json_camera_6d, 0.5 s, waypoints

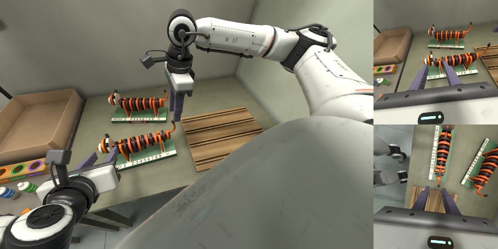R -42 -41 500, -12 66 74, -31 -73 61, 43. L -250 91 427, -24 -22 95, 96 -22 20, 50. Base. Head -38 49. Camera 587, 0 -65 -76
{"right": {"position": [-0.042, -0.041, 0.500], "rotation": [-0.943, 0.156, -0.295, -0.311, -0.732, 0.607], "gripper": 0.043}, "left": {"position": [-0.250, 0.091, 0.427], "rotation": [-0.167, -0.951, -0.260, 0.956, -0.221, 0.195], "gripper": 0.050}, "base": [0.000, 0.000, 0.000], "head": [-0.661, 0.861]}

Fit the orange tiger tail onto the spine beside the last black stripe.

{"right": {"position": [0.021, -0.046, 0.486], "rotation": [-0.943, 0.158, -0.294, -0.312, -0.728, 0.610], "gripper": 0.043}, "left": {"position": [-0.251, 0.094, 0.422], "rotation": [-0.170, -0.951, -0.259, 0.953, -0.225, 0.201], "gripper": 0.050}, "base": [0.000, 0.000, 0.000], "head": [-0.660, 0.861]}
